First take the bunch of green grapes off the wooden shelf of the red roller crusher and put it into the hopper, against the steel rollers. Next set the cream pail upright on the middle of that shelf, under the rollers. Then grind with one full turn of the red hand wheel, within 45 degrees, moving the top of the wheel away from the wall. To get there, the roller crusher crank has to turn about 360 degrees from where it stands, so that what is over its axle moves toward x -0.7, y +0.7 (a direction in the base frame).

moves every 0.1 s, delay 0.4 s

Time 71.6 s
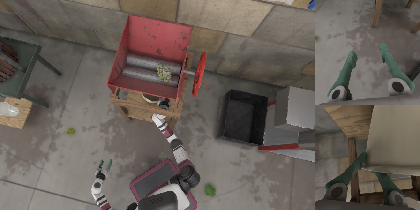C576 R514867364512563576413470539002e532850269 L400905241511560579597475506060e427861149

hold
R500497500499500499500
R501495499497500497500
R501495499495500495500
R500497500494500494500
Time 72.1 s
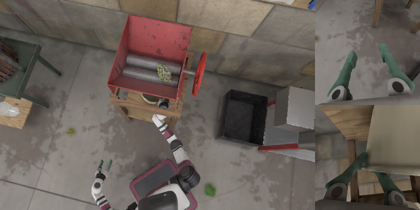C576 R514870363512563577412470538002e531851267 L400905241511560579597475506060e427861149

R500500500496500496500
R500503499498500498500
R500504499
hold
hold
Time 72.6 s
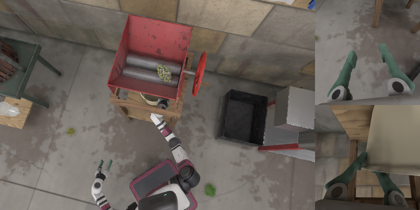C576 R514869363518568571410481540002e529848270 L400905241511560579597475506060e427861149

hold
R500500500501500501500
hold
hold
hold
R500499500501500501500
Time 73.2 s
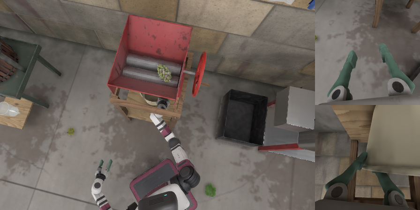C576 R514870363519568571410484540002e528847271 L400905241511560579597475506060e427861149

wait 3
R500500500500500500540
R500500500500500500540
R500500500500500500540
R500500499500500500540
R500500500500500500540
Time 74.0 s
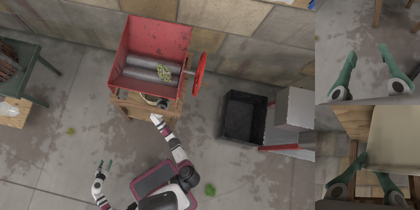C576 R514870363519567572410483540002e528848270 L400905241511560579597475506060e427861149

R500500500500500500537
hold
hold
hold
hold
